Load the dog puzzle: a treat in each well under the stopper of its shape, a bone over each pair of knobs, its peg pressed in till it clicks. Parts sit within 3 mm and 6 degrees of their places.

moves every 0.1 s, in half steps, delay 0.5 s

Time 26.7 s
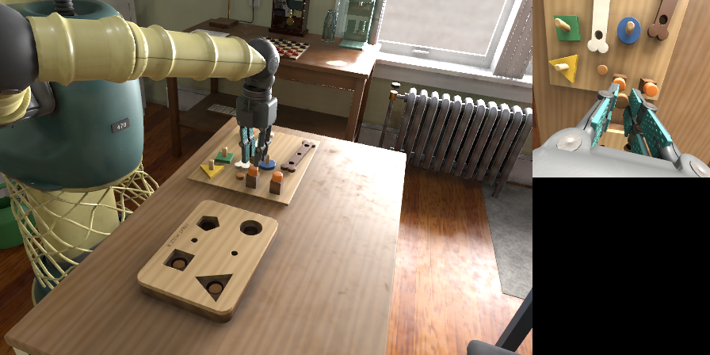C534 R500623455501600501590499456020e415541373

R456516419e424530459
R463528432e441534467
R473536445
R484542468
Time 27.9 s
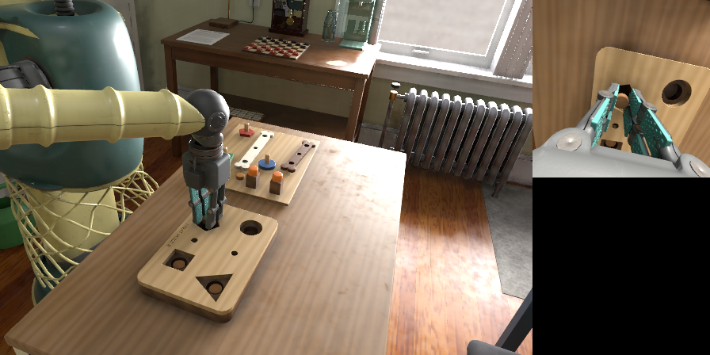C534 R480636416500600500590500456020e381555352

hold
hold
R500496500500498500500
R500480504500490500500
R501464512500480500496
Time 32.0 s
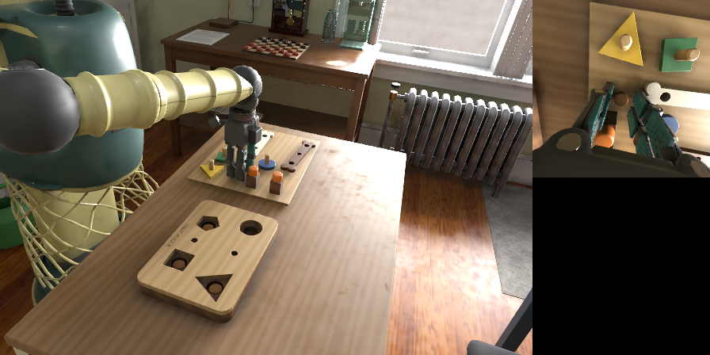C534 R494642472500600501547500588034e429560373

hold
hold
hold
R500476502
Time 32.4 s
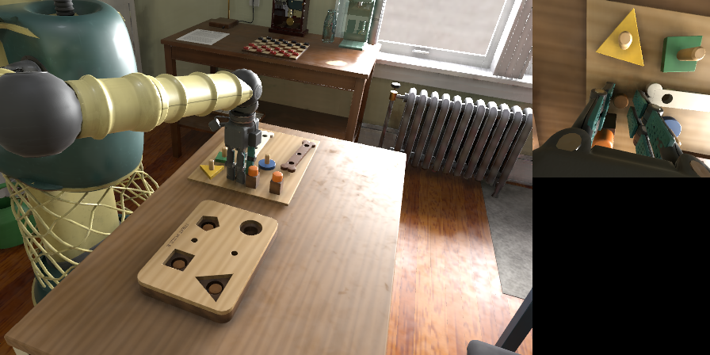C534 R494643472500600501547499588021e429560373

R500450502
R498426502
R499416494
R505432463
R511460428e456502467
R515484407500498500500
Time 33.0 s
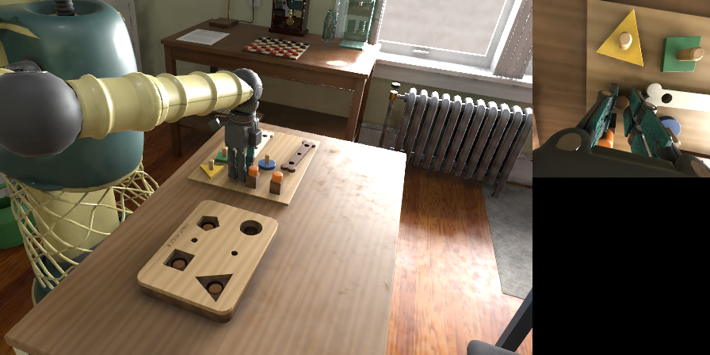C534 R494640472500600501547499588020e428558374

R518494399
R516498401498500500500
R516500401
R516502399
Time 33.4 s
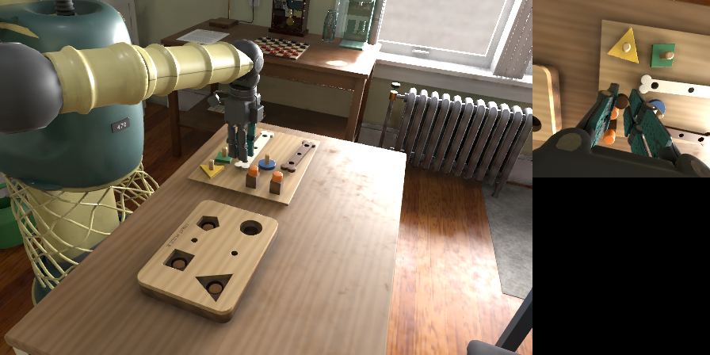C534 R495624466500600500547499588020e421553370

R516500399
R514504405
R514512416
R512528434
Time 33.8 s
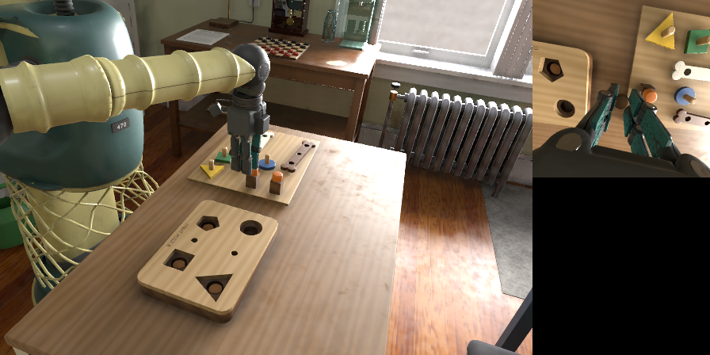C534 R499623441500600501547499589020e409557362

R509540457e490528487
R503544479e499532490
R501540494e501522494
R500532500
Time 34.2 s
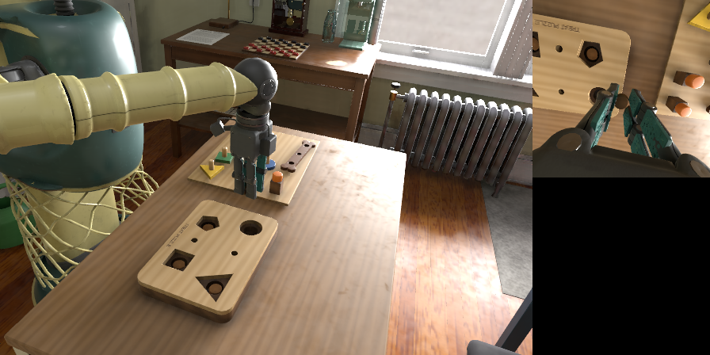C534 R502624422500600501547499588020e401560356

R500522502
R500512502
hold
hold
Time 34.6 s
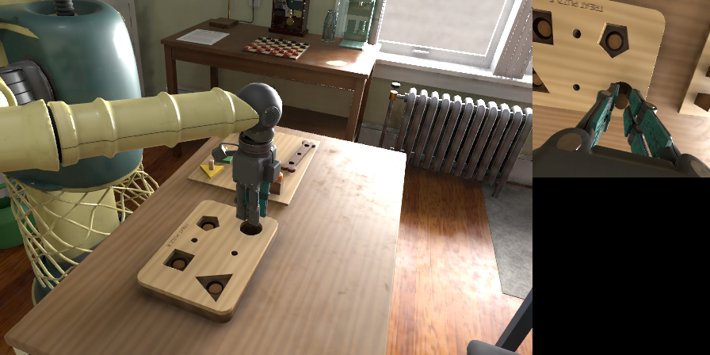C534 R503632414500600500547500588020e400566354

R500498502500500500518
R500500502
hold
hold
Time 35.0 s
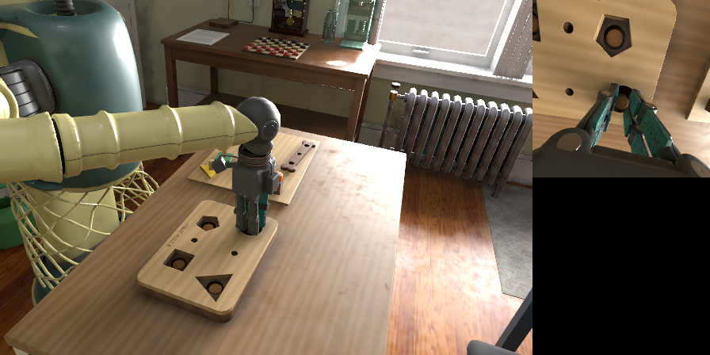C534 R503637414500600500547500588020e400567354

R500496502500502500496
R497478508500506500500
R491460521500510500500
R476458549500516500500
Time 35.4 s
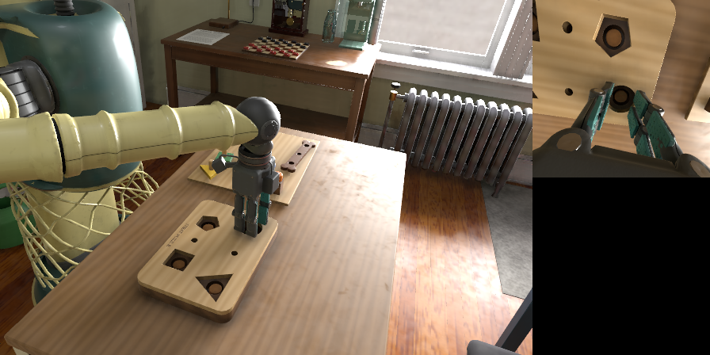C534 R503637414500600500547500588038e400567354

R463470577500522500500
R459484592500524500500
R456492596500526500500
R456498596500526500500e525480519
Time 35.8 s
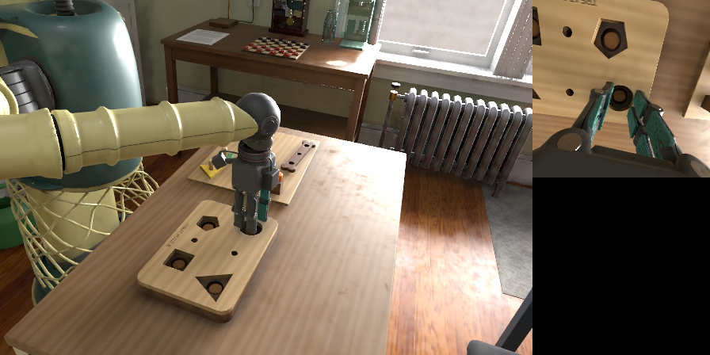C534 R502631418500600500552500585034e400565354

R456500598502526500500
R456502598502526502500
R456500598502526502500
R458500596502526500500
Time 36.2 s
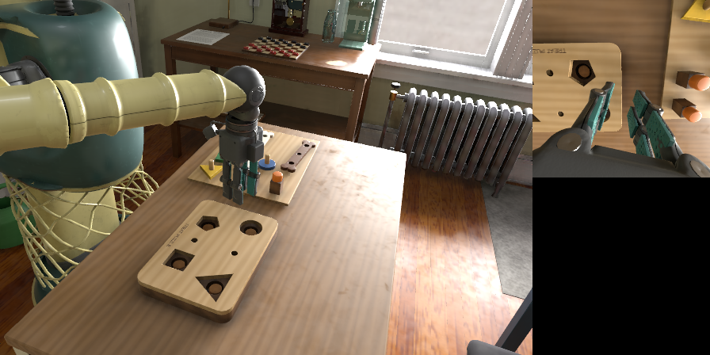C534 R493628435501600500565500576034e402558358

R459502592500524500500
R464506579500522502500
R474510564502518502500e533490526
R481516541502512500500
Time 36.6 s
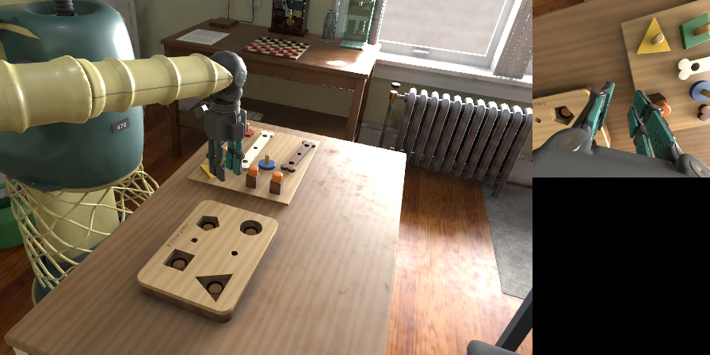C534 R484628457501600500579500561034e410552364

R491518521502508500500
R495512511
hold
hold
